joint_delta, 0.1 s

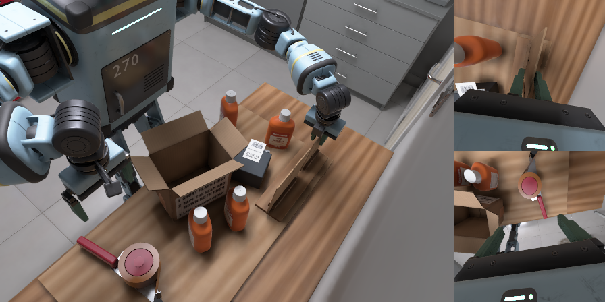R joints 101 73 -77 121 -81 103 -131, 354 -354 334, 1 0 -100, 0 -100 0, 110. L joints 89 20 -86 50 72 -89 119, 609 257 162, 1 20 -98, 100 -3 1, 21. Torso joints 513. Base. Camera 725 -508 938, -32 53 -78, 80 59 8

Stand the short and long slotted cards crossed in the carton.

L500500500500500500500498
